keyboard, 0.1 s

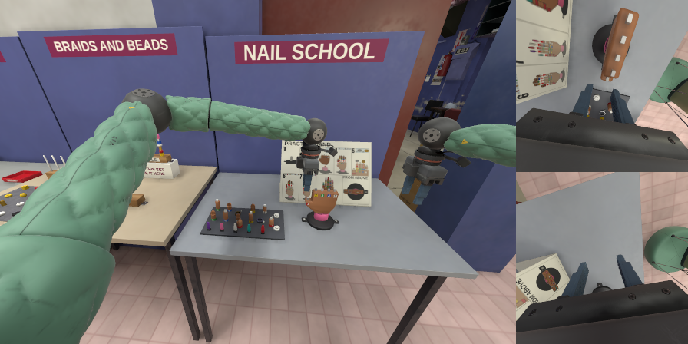R 512 340 520, 0 100 0, -11 0 -99, 53. L 185 358 620, 0 100 0, -9 0 -100, 34. Camera 522, 0 44 90, 100 0 0

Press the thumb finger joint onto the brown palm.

L> a16 f13 w10
